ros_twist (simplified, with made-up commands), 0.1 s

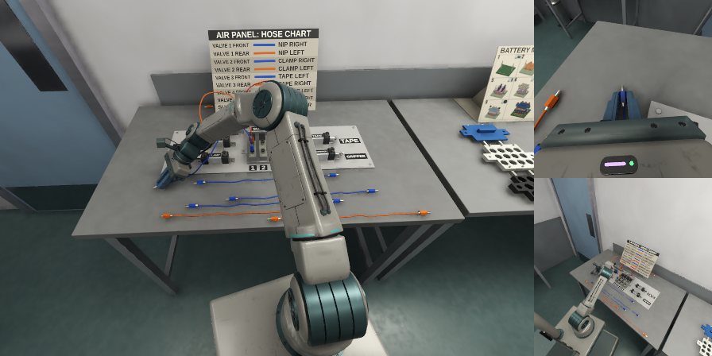R 594 325 15, -12 75 -65, 99 16 0, 13. Base. Camera -4 127 656, 61 -19 -77, -30 -96 0

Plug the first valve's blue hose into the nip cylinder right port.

twist: {linear: {x: 0.008, y: -0.043, z: 0.140}, angular: {x: -0.05, y: -0.05, z: 0.09}}
gripper: {position: 0.000}
cmd_vel: {linear: {x: 0.000, y: 0.000}, angular: {z: 0.00}}
